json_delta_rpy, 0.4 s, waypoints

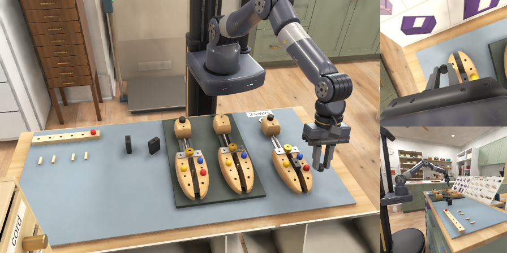R 740 9 100, 28 -6 -96, -21 -98 0, 21. Base. Camera 1218 -551 766, -72 25 -64, 32 95 1

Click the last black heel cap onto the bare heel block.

{"arm": {"position": {"x": -130.0, "y": -67.4, "z": 30.6}, "rotation": {"roll": -0.2, "pitch": 0.6, "yaw": -5.2}, "grip": 0.10}}
